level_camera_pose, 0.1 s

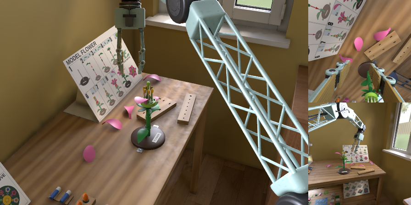R -88 721 1303, 1 93 -38, 100 -1 0, 60. Base. Camera 943, 1 57 82, 100 -1 0
R478680576501593462600499500060 B500500500

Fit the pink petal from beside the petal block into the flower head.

R476689583502592462600500505060
